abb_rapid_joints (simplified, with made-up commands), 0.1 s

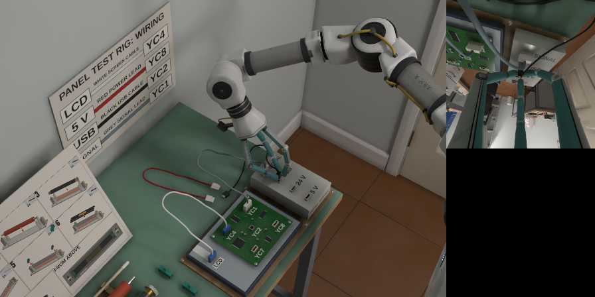R joints 95 38 -116 66 -62 100 -43, 483 -242 85, -56 3 -83, -34 -92 20, 14, tips 0 -13 200, 12 8 200, -12 7 199. Torso joints 388. Base. Camera 142 731 1437, 29 -56 -78, -89 -46 0
MoveAbsJ [94.7,38.4,-116.3,66.3,-62.2,99.9,-42.6], v10, fine, tool0;
g_MoveTo 14.3;
Set_thumb [0.0,-13.4,200.1];
Set_index [11.6,7.7,200.3];
Set_middle [-11.5,6.7,199.4];
Set_torso [388.0];
Set_base [0.0,0.0,0.0];

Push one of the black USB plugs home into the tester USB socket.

g_MoveTo 0.0;
Set_thumb [0.0,-4.9,198.1];
Set_index [5.6,1.7,197.8];
Set_middle [-11.7,6.6,199.4];
Set_base [0.0,0.1,0.0];
